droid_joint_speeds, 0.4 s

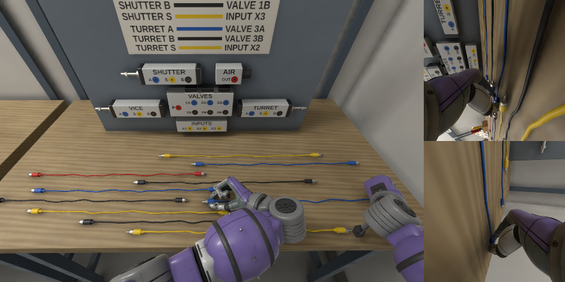R joints 15 45 -6 101 -20 -60 14, 443 -524 11, 2 -83 -56, 100 1 2, 2, tips 15 35 124, 16 59 125, 7 45 64, -10 43 57. L joints 51 -12 -66 73 -43 -113 30, 436 -3 12, 0 83 -56, -100 -1 0, 2, tips 15 -36 124, 16 -60 126, 7 -45 63, -10 -42 57. Torso joints 440. Base. Head 0 45. Camera 164 0 527, 71 0 -70, 0 -100 0

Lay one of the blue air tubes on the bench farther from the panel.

[0.00, 0.00, 0.00, 0.00, 0.00, 0.00, 0.00, 0.93, 0.002, -0.014, 0.001, 0.000, 0.015, 0.001, 0.000, 0.000, 0.000, 0.000, 0.000, 0.000, 0.00, 0.00, 0.00, 0.00, 0.00, 0.00, 0.00, 0.93, 0.000, 0.012, 0.001, 0.000, -0.013, 0.001, 0.000, 0.000, 0.000, 0.000, 0.000, 0.000, 0.000, 0.000, 0.000, 0.000, 0.00, 0.00]
